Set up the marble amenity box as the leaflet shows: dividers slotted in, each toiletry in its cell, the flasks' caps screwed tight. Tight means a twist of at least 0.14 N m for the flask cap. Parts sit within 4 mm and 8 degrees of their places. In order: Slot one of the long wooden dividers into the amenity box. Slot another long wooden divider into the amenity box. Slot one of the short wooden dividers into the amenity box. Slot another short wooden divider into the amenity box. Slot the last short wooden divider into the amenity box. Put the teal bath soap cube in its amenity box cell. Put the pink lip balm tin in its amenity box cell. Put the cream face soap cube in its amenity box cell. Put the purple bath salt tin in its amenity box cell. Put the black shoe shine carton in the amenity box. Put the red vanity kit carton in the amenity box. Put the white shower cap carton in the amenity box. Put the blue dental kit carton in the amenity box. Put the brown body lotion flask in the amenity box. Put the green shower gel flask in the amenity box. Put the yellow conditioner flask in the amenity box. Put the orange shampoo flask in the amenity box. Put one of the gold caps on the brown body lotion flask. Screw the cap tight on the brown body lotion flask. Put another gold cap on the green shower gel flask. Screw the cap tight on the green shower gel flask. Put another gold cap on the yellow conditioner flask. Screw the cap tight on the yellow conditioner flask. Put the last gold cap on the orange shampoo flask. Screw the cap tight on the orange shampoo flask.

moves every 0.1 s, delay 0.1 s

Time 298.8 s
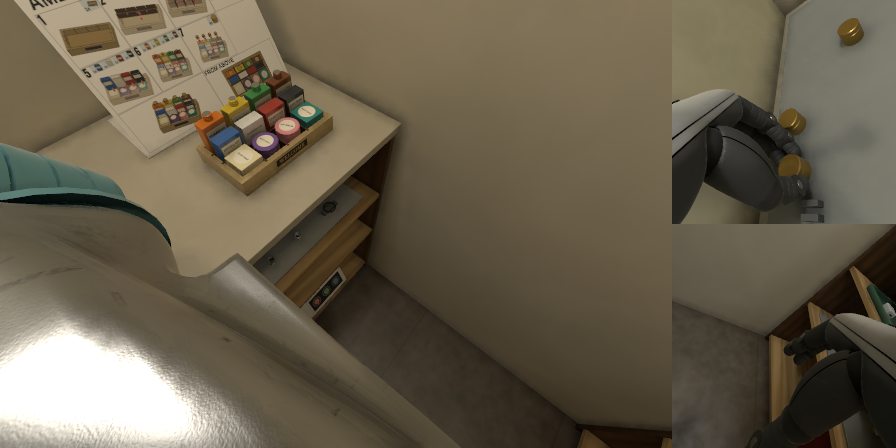C558 R572678195500600500593500537096t515488623i521606624m504606625e502582161 L319605212500600500598500482018t516470624i524437625m506437625e413562217 E540558

R500501500
hold
R500500500
R500496500e501497496 L500498500e502494497
R500489500e503490492 L500492500e502485492
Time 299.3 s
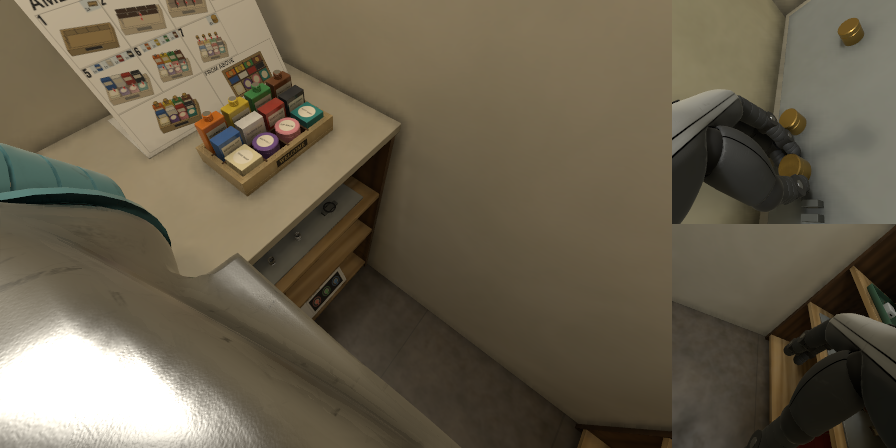C558 R572678195500600500593500537096t515488623i521606624m504606625e502581160 L319605212500600500598500482018t516470624i524437625m506437625e413562216 E540558

R501482500e505483489 L499483499e502475488
R501476501e505478487 L500476499e502469486
R500471501e504476485 L500471500e502467486
R500472500e504477485 L500473500e502470488
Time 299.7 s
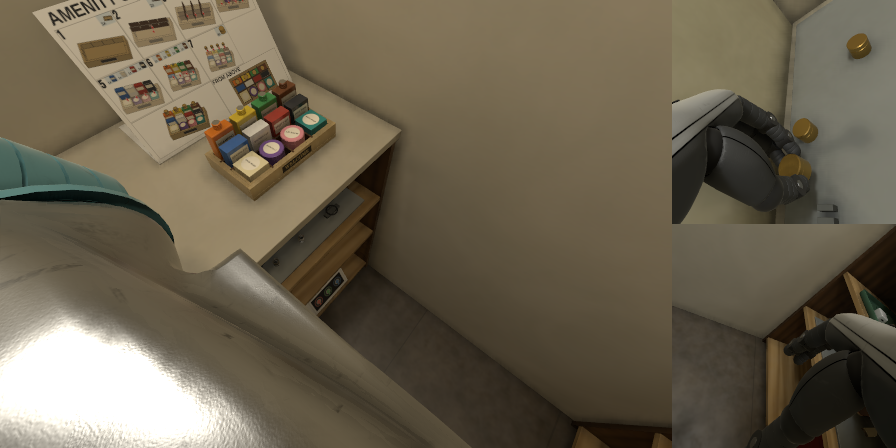C558 R574677198500600500593500537096t515488623i521606624m504606625e506582158 L321604215500600500598500482018t516470624i524437625m506437625e416558214 E540558

R500477499e504480488 L500477500501500500500e501474490
R500481500e505482491 L500481500e501477492
R500481500e506481491 L500480500e501476492
R500480500e506480491 L500478500e501473491
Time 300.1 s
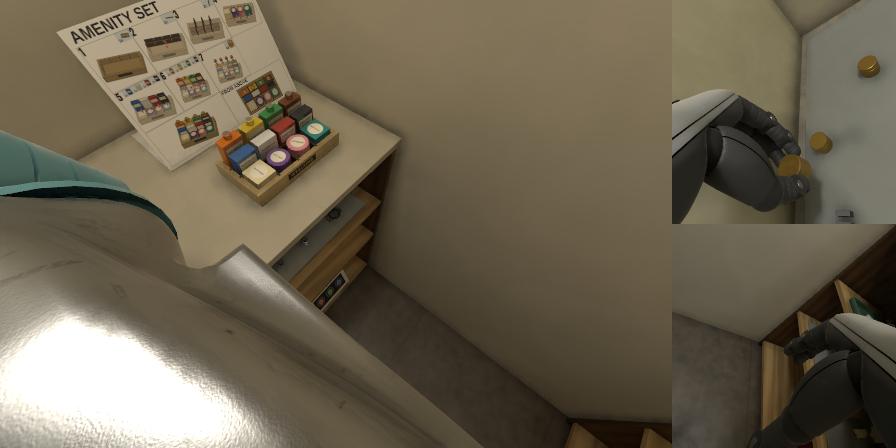C558 R576677200500600500593500537096t515488623i521606624m504606625e510582155 L323604217500600500598500482018t516470624i524437625m506437625e418557212 E540558

R500480499e504480493 L500479500e501472491
R499485499e502483498 L500483500e501473492
R499493499e501490501 L500491501e501481494
hold
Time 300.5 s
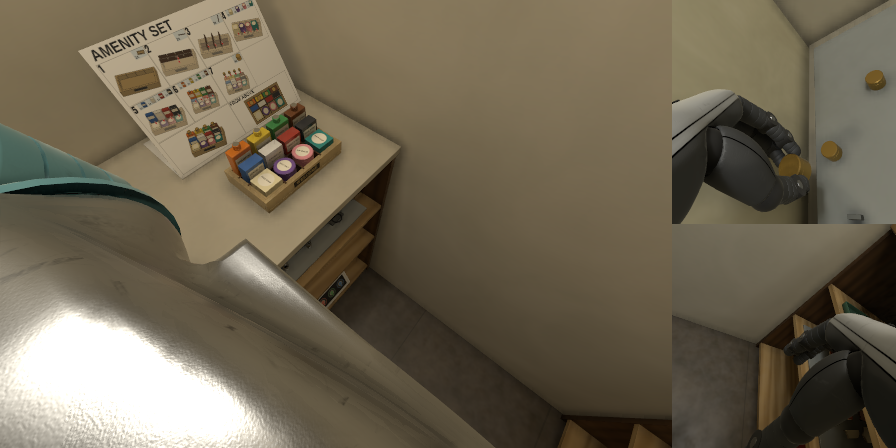C558 R577679202500600500593500537096t515488623i521606624m504606625e513584156 L325605219500600500598500482018t516470624i524437625m506437625e420554211 E540558

L501500500500500500500
hold
R500499500
hold
L500497501
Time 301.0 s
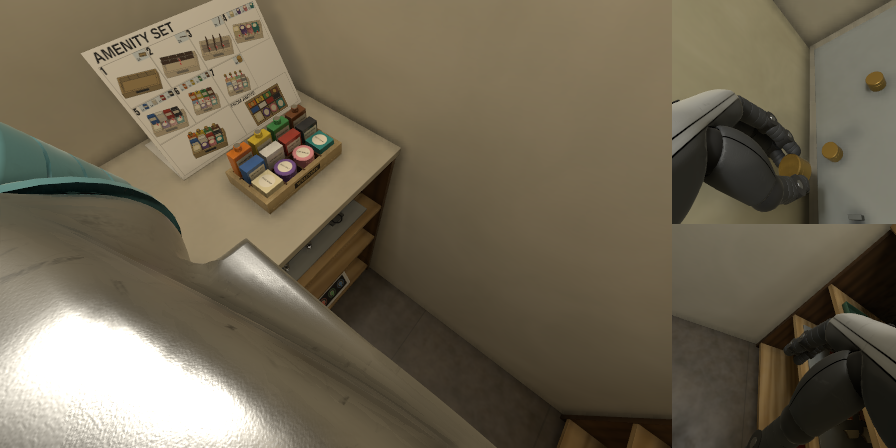C558 R577679202500600500593500537096t515488623i521606624m504606625e513584156 L325605219500600500598500482018t516470624i524437625m506437625e420554211 E540558

L500491501e500500500
L502481504e503503500
L506470511e504508501
L512466521e505512502
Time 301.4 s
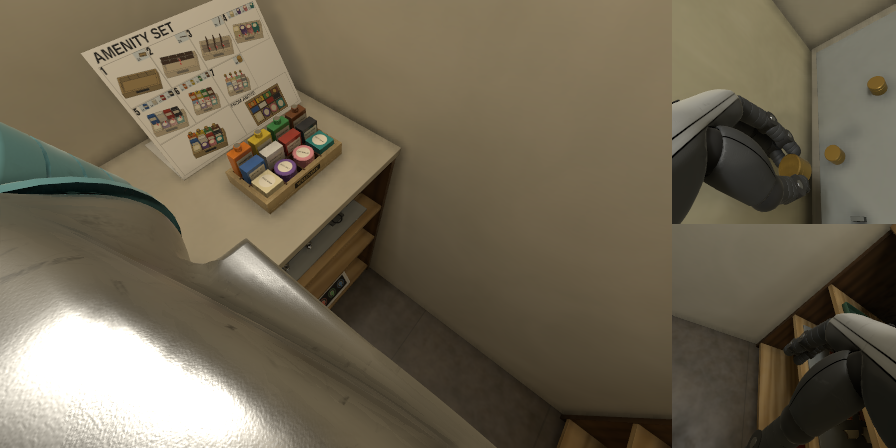C558 R577679202500600500593500537096t515488623i521606624m504606625e513584156 L326599220499600500598501482018t516470624i524437625m506437625e421555211 E540558

L519471533e508520505
L525482543e507528510
L528493548500501500500e507536516
L529501550e505540523
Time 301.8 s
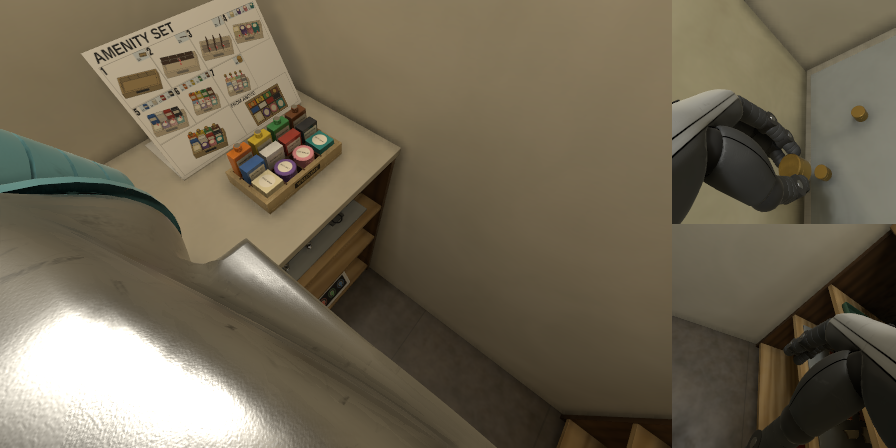C558 R577679202500600500593500537096t515488623i521606624m504606625e513584156 L334589235499600500598501482018t516470624i524437625m506437625e424566214 E540558

L529505551500502499500e503542530
L529506552500503499500e500541536
L529506552500503499500e500540542
L529506552500503499500e500538547
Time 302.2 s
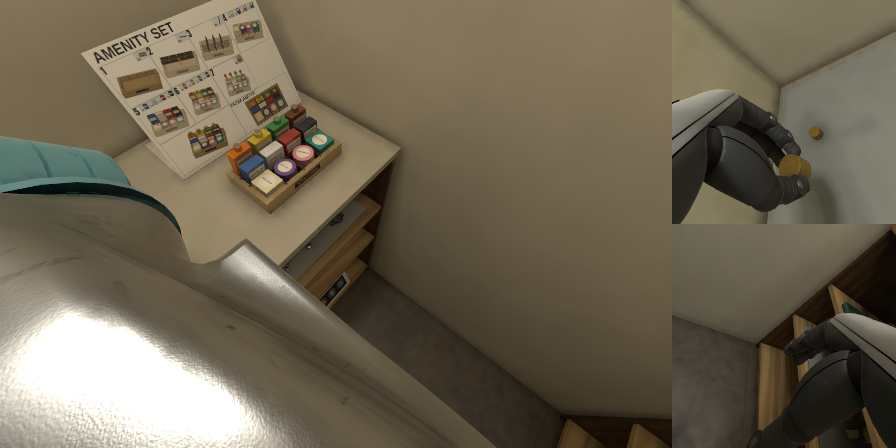C558 R577678202500600500593500537096t515488623i521606624m504606625e513584156 L346591255499600500598501479018t516470624i524437625m506437625e426583228 E540558

L529506552500503499500e501535552
L529506551500503499500e503527545
L528505551500503499500
L528505551500503499500
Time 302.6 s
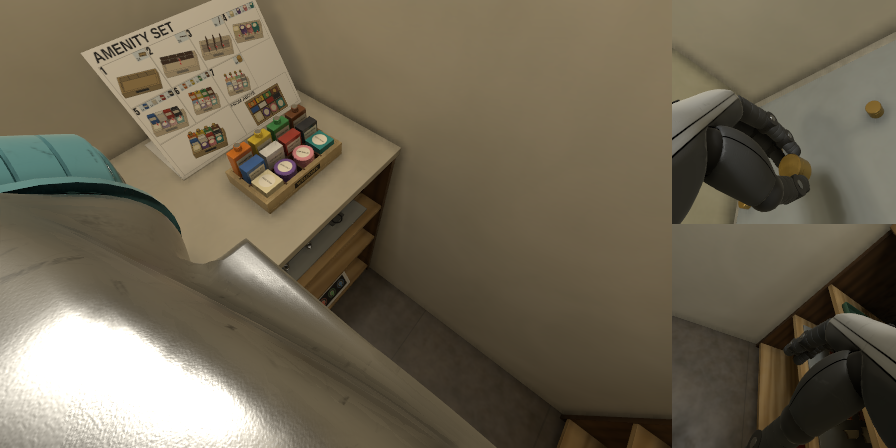C558 R577679201500600500593500537096t515488623i521606624m504606625e513584156 L358593276499600500597501476018t516470624i524437625m506437625e427595246 E540558

L529506551500503499500
L529506550500503500500
L529505550500503500500
L529505550500503500500
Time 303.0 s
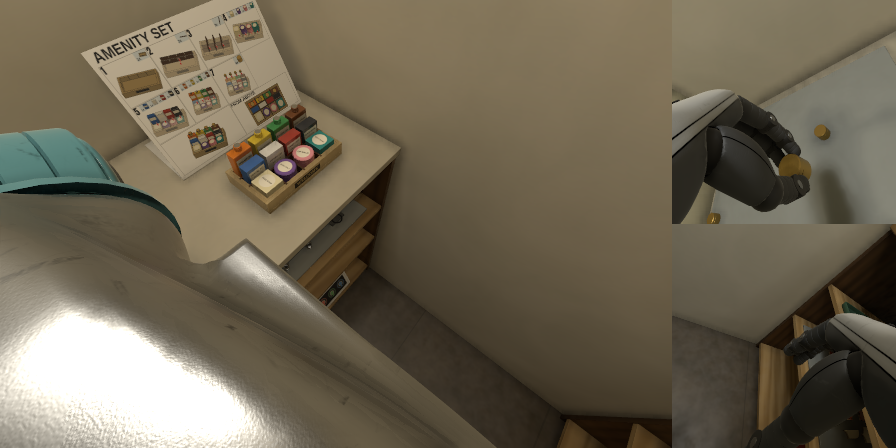C558 R577679201500600500593500537096t515488623i521606624m504606625e513584156 L370595297499600499596500472018t516470624i524437625m506437625e428599256 E540558

L529505550500503499500
L529505550500503499500
L529505551500503499500
L529506550501503500500e508504535
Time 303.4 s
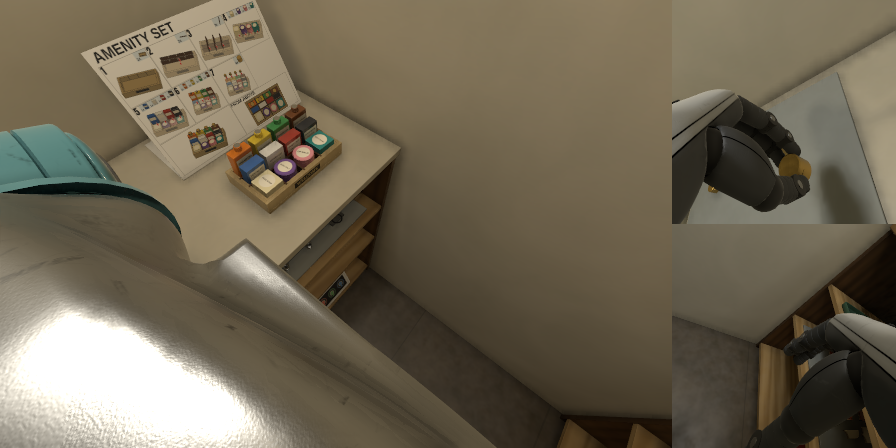C558 R577679202500600500593500537096t515488623i521606624m504606625e513584156 L382597319500600499595500468018t516470624i524437625m506437625e428601268 E540558

L529506550501503500500
L529505550500503500500
L530505549500503499500
L532504548500503499500
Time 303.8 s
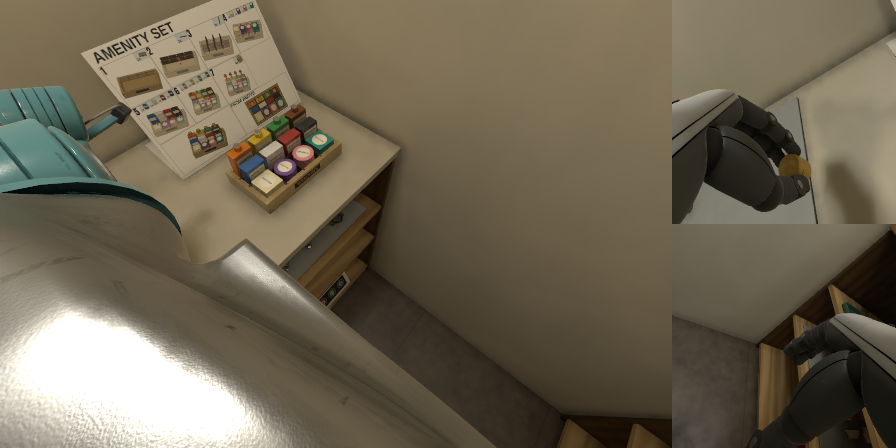C558 R577679202500600500593500537096t515488623i521606624m504606625e513584156 L394600340500600499594500465018t516470624i524437625m506437625e432601283 E540558

L534503547501503500500
L536503545501503500500e524498535
L537503544501503500500e540498537
L540502542500503499500e551495536
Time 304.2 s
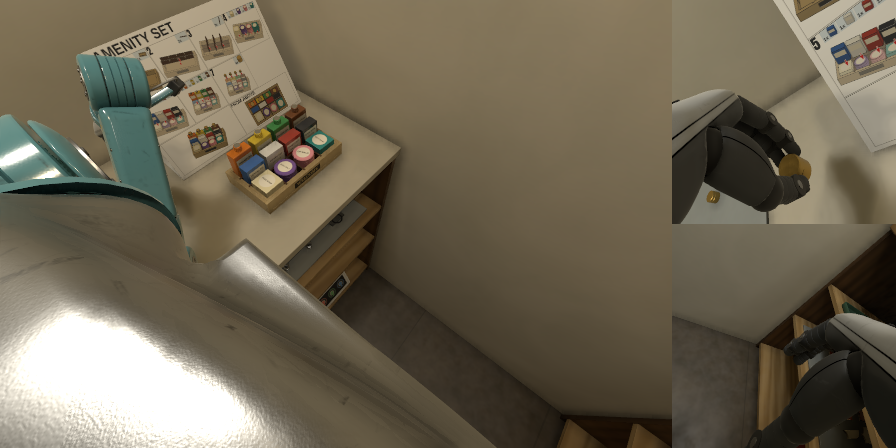C558 R577678202500600500593500537096t515488623i521606624m504606625e513584156 L408601359500600499592500461018t516470624i524437625m506437625e442600298 E540558

L542500541500503500500e545491531
L543500539500503500500e537489526
L544499537501503500500e530489523
L546499536501503500500
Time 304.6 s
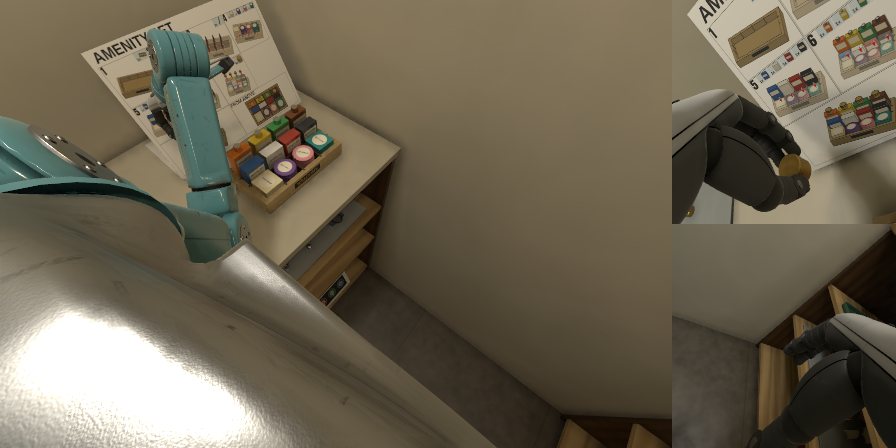C558 R577679202500600500593500537096t515488623i521606624m504606625e513584156 L425601376500600498590499457018t516470624i524437625m506437625e458596310 E540558

L547498534500503500500
L548497532500503499500
L548497531
L549497531501502500500
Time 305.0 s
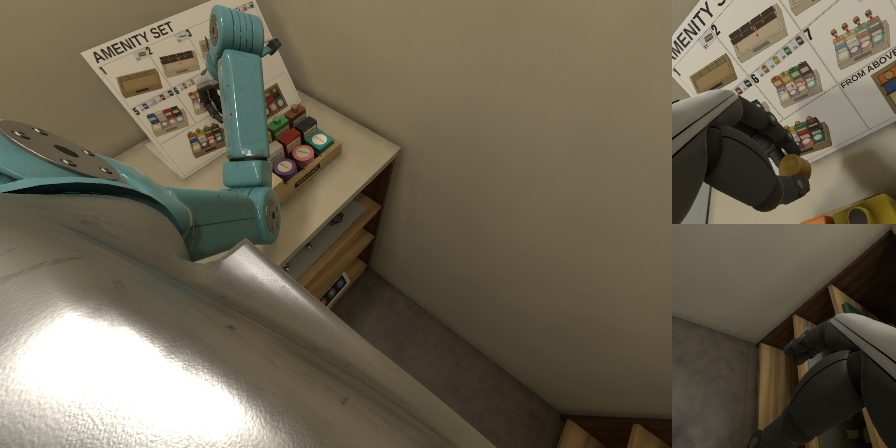C558 R577678201500600500593500537096t515488623i521606624m504606625e513584156 L445600390500600498589499454018t516470624i524437625m506437625e468589319 E540558

L549497531501502500500
L547498530
L544499528500501499500
L536501523
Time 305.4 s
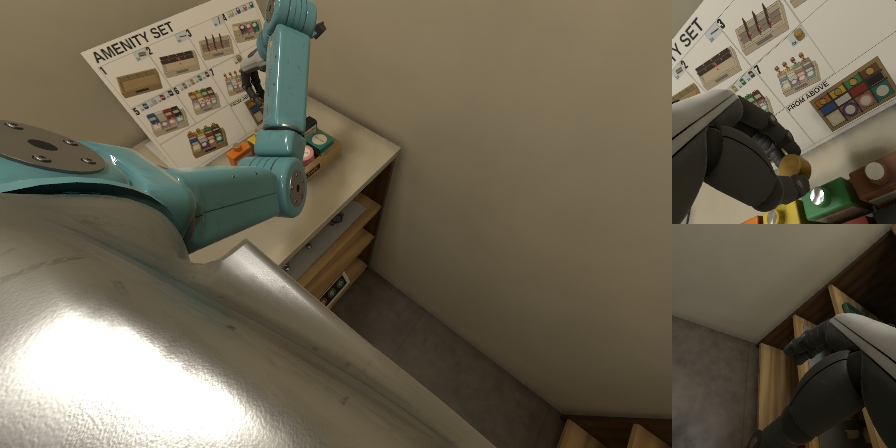C558 R577678201500600500593500537096t515488623i521606624m504606625e513584156 L465599403500600498588499452018t516470624i524437625m506437625e478579326 E540558

L524506515
L511508507
L504505502
hold
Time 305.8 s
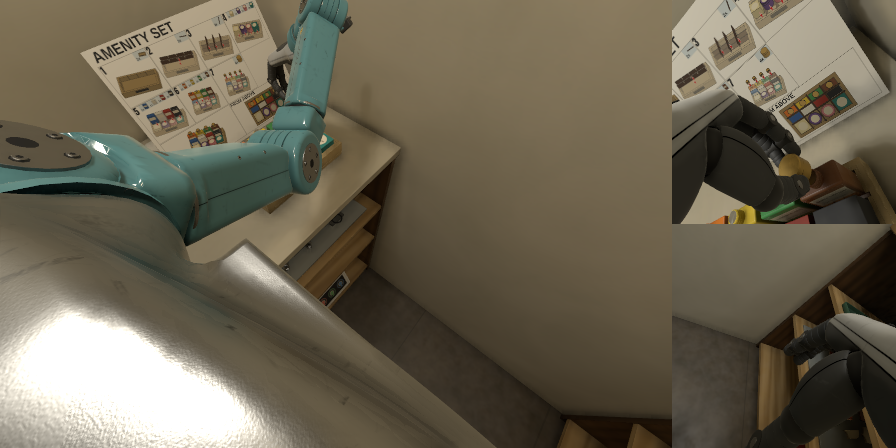C558 R577678201500600500593500537096t515488623i521606624m504606625e513584156 L473601409500600498588499452018t516470624i524437625m506437625e481575329 E540558

hold
hold
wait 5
L500501500
L500503500
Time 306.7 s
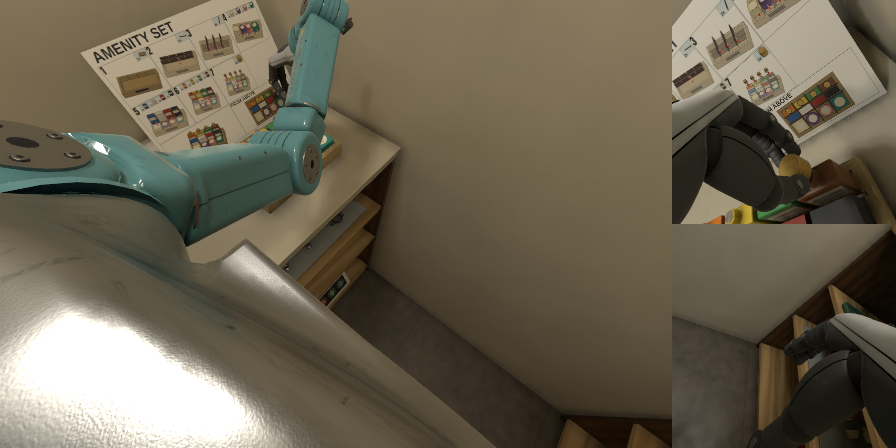C558 R577678201500600500593500537096t515488623i521606624m504606625e513584156 L473602409501600499588499452018t516470624i524437625m506437625e481575328 E540558

L501504499
L502505499
L501505499
L500505500
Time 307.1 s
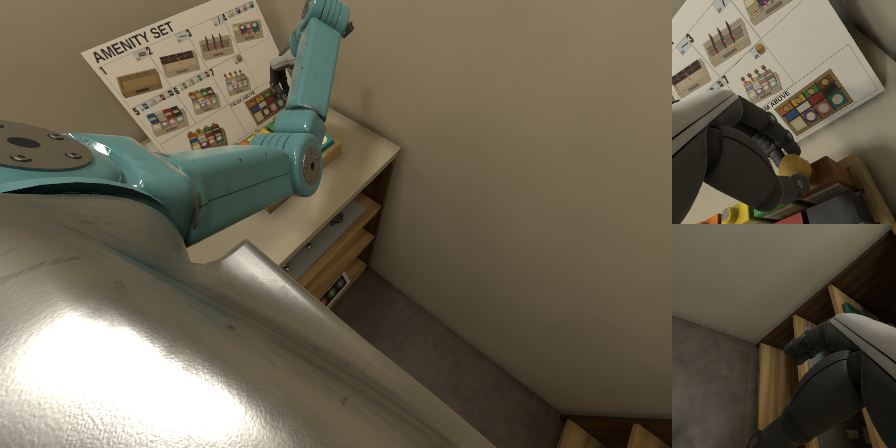C558 R577678201500600500593500537096t515488623i521606624m504606625e513584156 L474604408501600499588499452018t516470624i524437625m506437625e481576328 E540558

L500504500
L500504500
L500504500
hold
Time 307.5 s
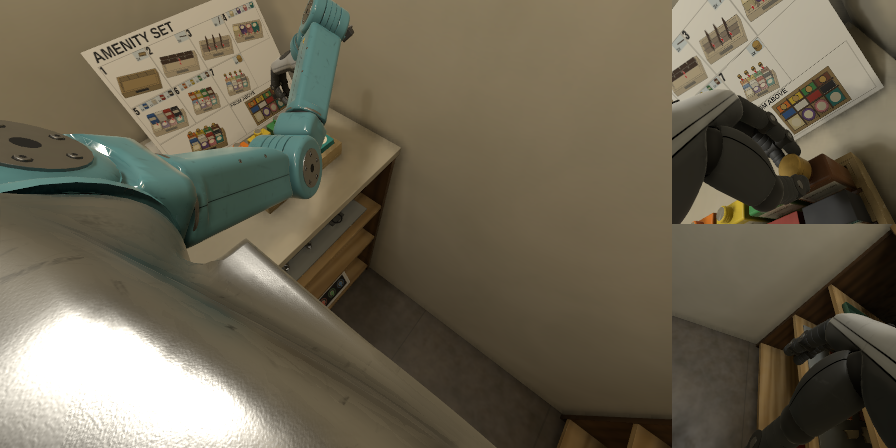C558 R577678202500600500593500537096t515488623i521606624m504606625e513584156 L474605408501600499588499452018t516470624i524437625m506437625e481576328 E540558

hold
L500501500500511500500
L500501500500524500500
L499502500500539500500e472526486
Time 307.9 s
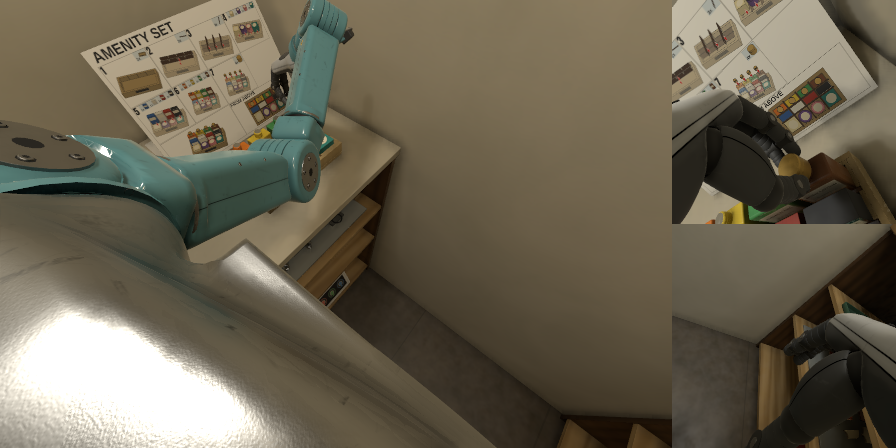C558 R577678201500600500593500537096t515488623i521606624m504606625e513584156 L474605408500600499579499439018t517469624i524437625m506437625e479579325 E540558

L499502500500550500500e458527487
L499502499500557500500
L500502499500558500500
L500502500500558500500
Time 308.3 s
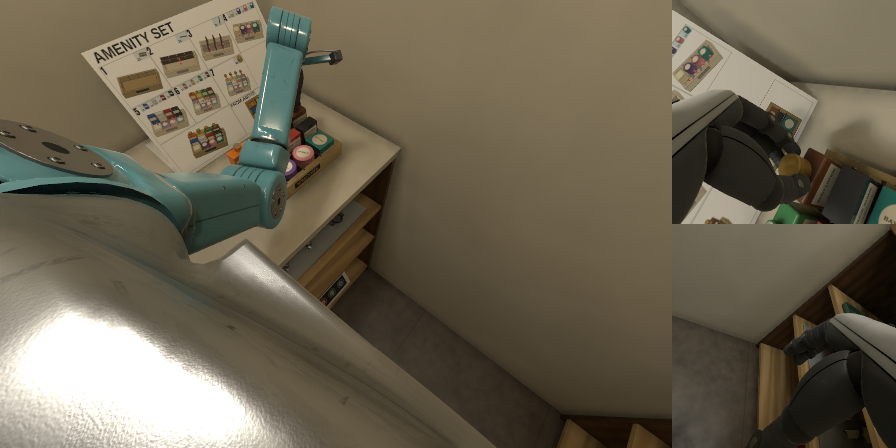C558 R577679202500600500593500537096t515488623i521606624m504606625e513584156 L474606408499600499516499401018t517470624i524437625m506437625e463588321 E540558

L499502500500557500500
L499501500499557499500
L499501500499557499500
L499502501500558499500
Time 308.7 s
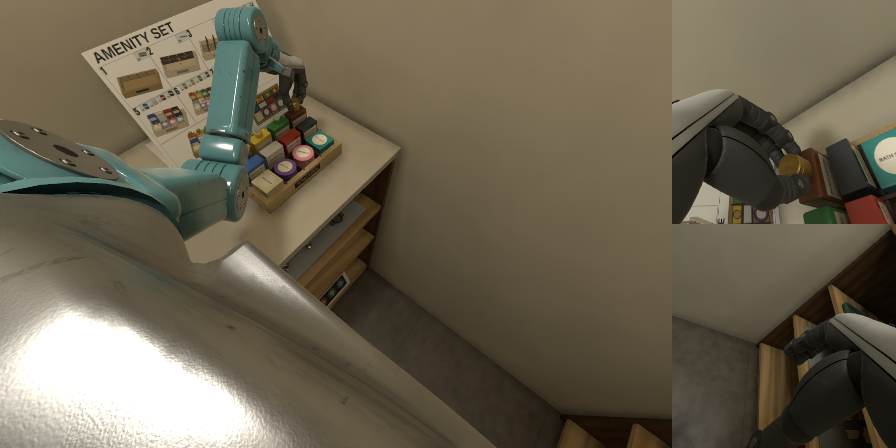C558 R577679202500600500593500537096t515488623i521606624m504606625e513584156 L473606408498600499439498420018t517469624i524437625m506437625e449584326 E540558

L500502500500557500500
L500501500500551500500
L499501501499546500500
L499501501499537499500
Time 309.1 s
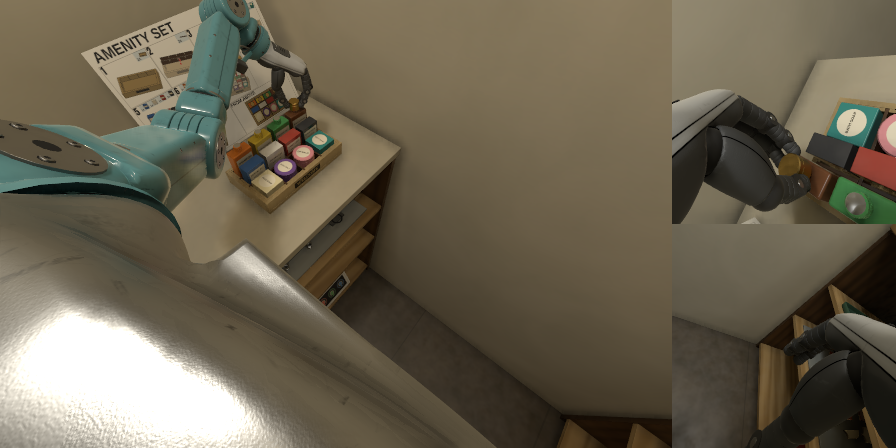C558 R577679202500600500593500537096t515488623i521606624m504606625e513584156 L473606409498600501402498483018t517470624i524437625m506437625e445568339 E540558

L499501500500520499500
hold
hold
hold
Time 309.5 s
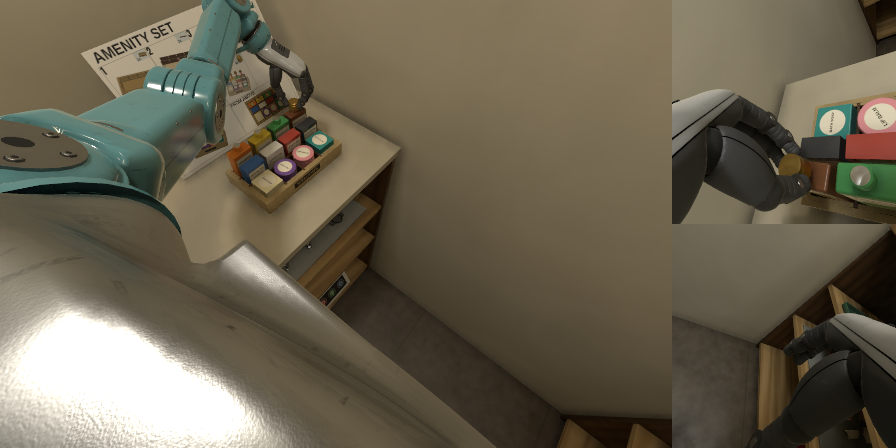C558 R577679202500600500593500537096t515488623i521606624m504606625e513584156 L473606409499600501400499500018t517469624i524437625m506437625e447561342 E540558

L500501500500498501500t501486496i499507498m500507497
L500501500500493501500t500494498i499503499m500503499
L500501501500478500500t500501500i500499500m500499500
L500501500500463500500t500501500i500499500m500499500e495542474
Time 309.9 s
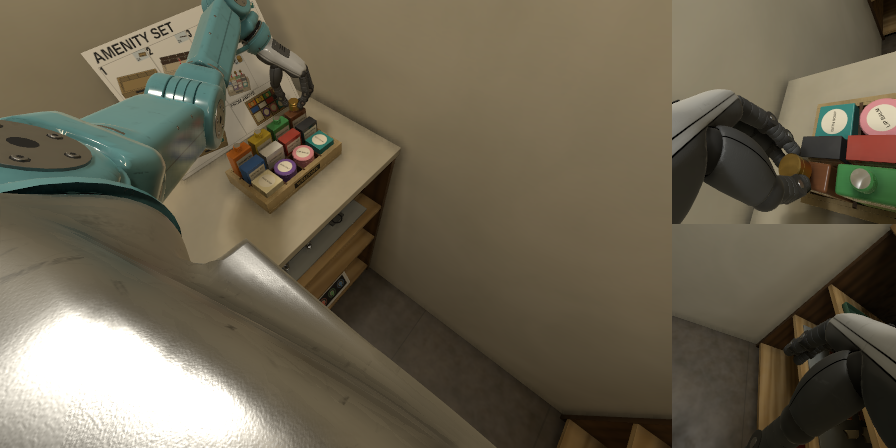C558 R577679202500600500593500537096t515488623i521606624m504606625e513584156 L473606409498600501401498487020t517471624i524436625m507436625e445566339 E540558

L500501499500452500500t500501500i500498500m500498500
L500501500500447499500t501502500i500498500m500498500
L500501500501446499500t501503500i500497500m500498500
L500500500501446500500t500502500m500498500e519527476
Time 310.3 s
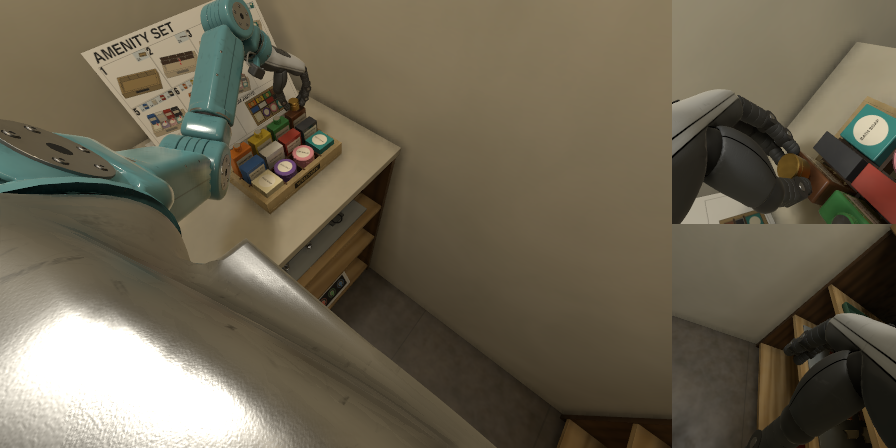C558 R577679202500600500593500537096t515488623i521606624m504606625e513584156 L473606409498600500434499425025t517473624i524433625m507433625e446583327 E540558

L500499500501446500500t499501500
L501499500501446500500t498501500m500499500
L501500500501446500500
L500500500500446500500i499499500
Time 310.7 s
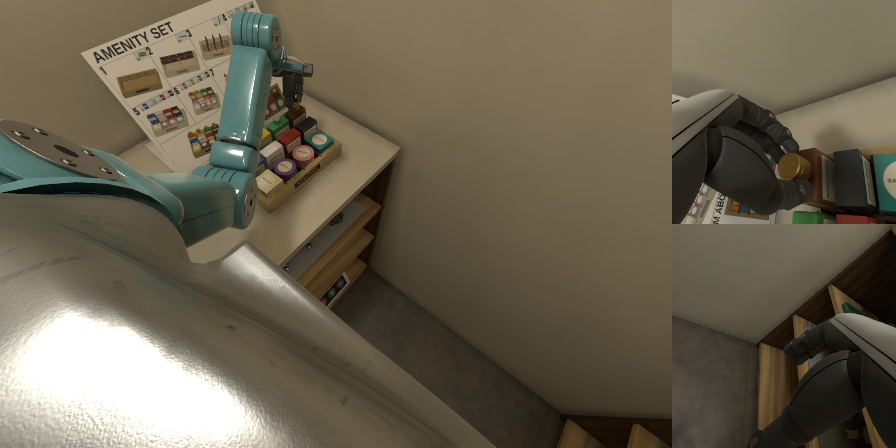C558 R577678202500600500593500537096t515488623i521606624m504606625e513584156 L473606409500600499505499400028t516475624i524432625m507432625e459589321 E540558

L500500500500446501500
L501500500500446501500
L501499500501446501500
L501499500501446501500
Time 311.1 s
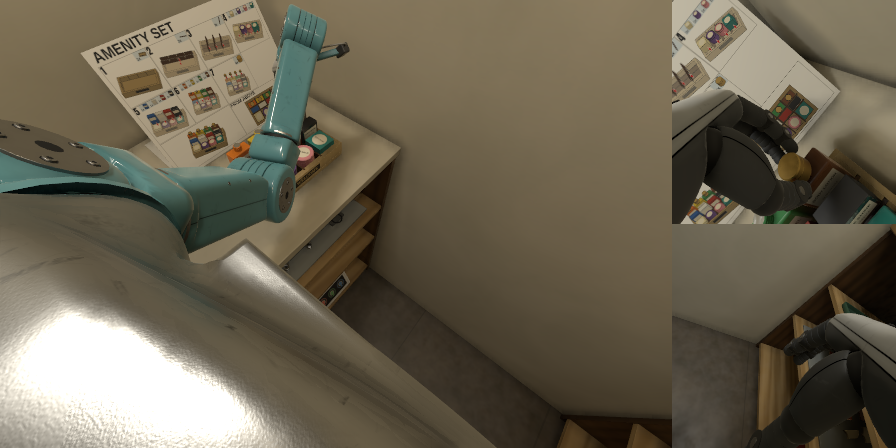C558 R577679201500600500593500537096t515488623i521606624m504606625e513584156 L473606409501600500574499433028t515475624i523431625m507432625e474582325 E540558

L501499500500451501500
L501499500500457501500
L501499500500462501500
L501499500500475501500
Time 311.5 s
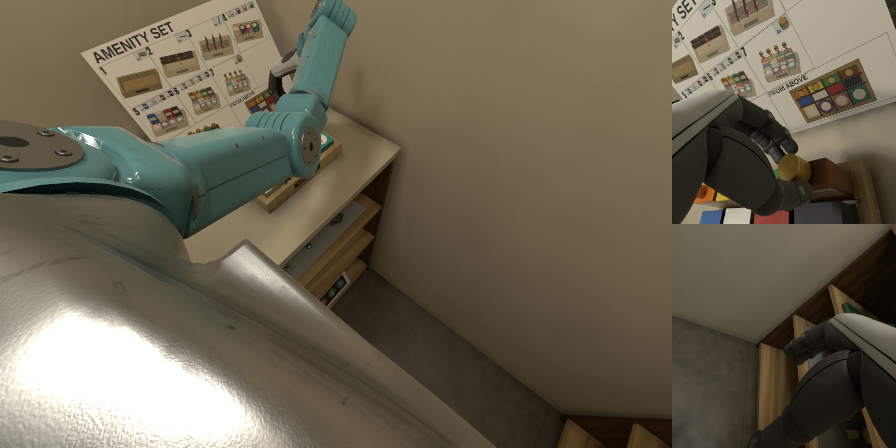C558 R577679201500600500593500537096t515488623i521606624m504606625e513584156 L474606409500600500600500491028t515475624i523431625m507432625e482565335 E540558

hold
hold
hold
L500500500500503500500t500495500i500505500m500505500
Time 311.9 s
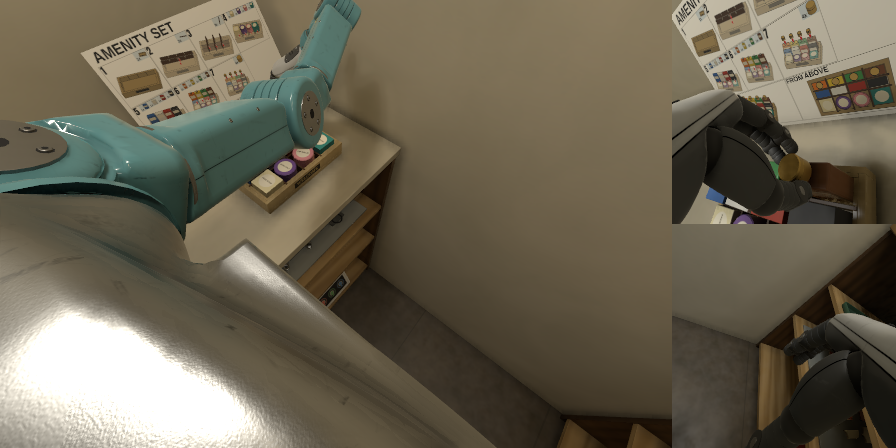C558 R577679202500600500593500537096t515488623i521606624m504606625e513584156 L474606409499600500600501499028t515475624i523431625m507432625e482561337 E540558

L500500500500505500500
L500500500500510500500i500505500m500505500
L500499500500517500500t500497499i500501499m500502499
L500500500500531499500t501487496i499505498m499506497
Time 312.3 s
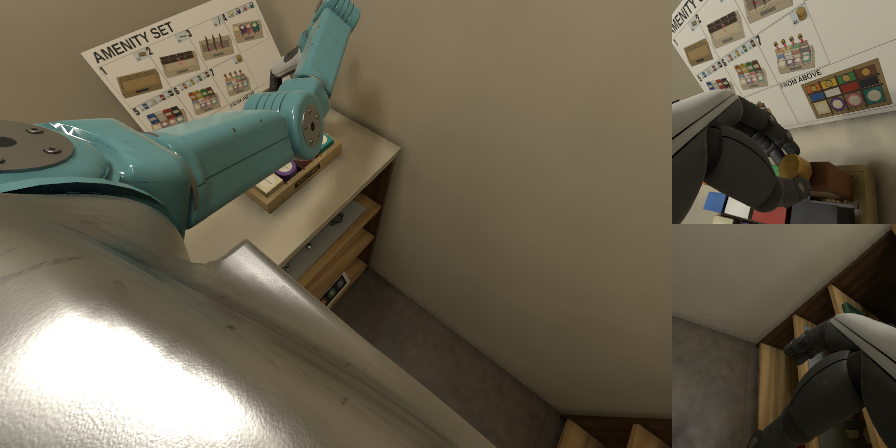C558 R577679201500600500593500537096t515488623i521606624m504606625e513584156 L474606409499600500599501485021t516472625i524435625m507436626e482567334 E540558

L500500500500544499500t501477492i499510496m499510495
L500500499500551500500t501475491i499512496m499511495
L500500499500552501500e471533479
L499500500500551500500i498512497
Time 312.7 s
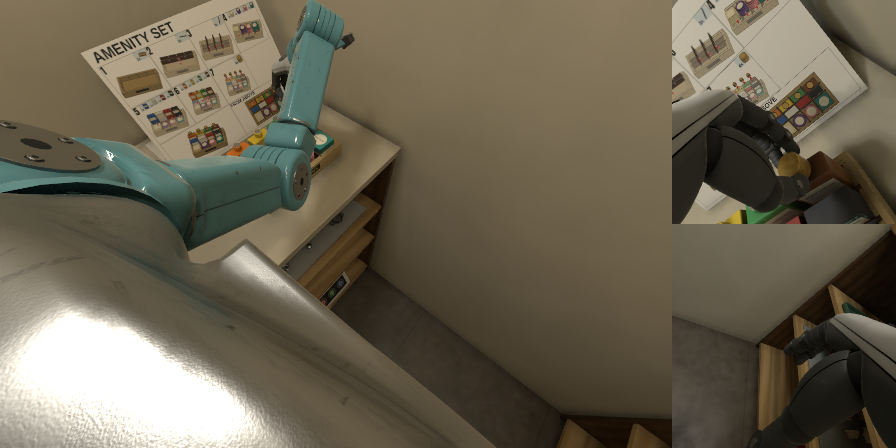C558 R577679202500600500593500537096t515488623i521606624m504606625e513584156 L474606409500600500567500426017t516469624i524436625m505437624e473584324 E540558

L499500500500551500500t501478492
L498500500500552500500
L498500501499552500500
L498500501499551499500
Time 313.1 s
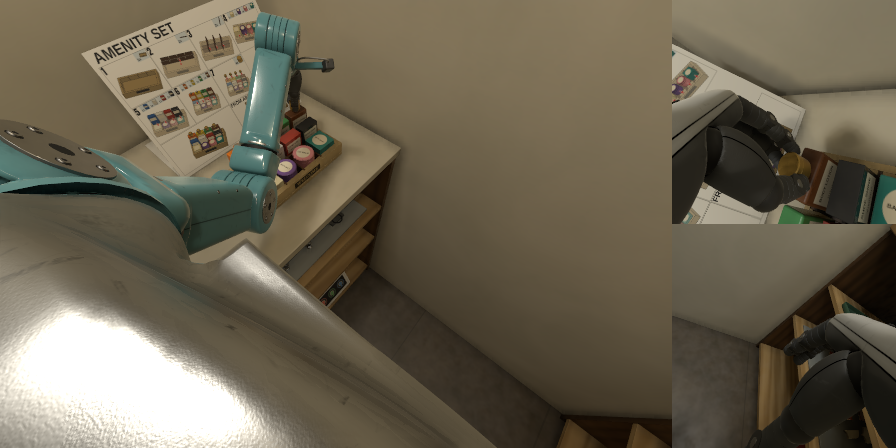C558 R577679202500600500593500537096t515488623i521606624m504606625e513584156 L474606408499600500500500400017t517469624i524436625m505437624e459589321 E540558

L499500501499551499500
L499500500499551499500
L498500501499552499500
L498500501499552499500
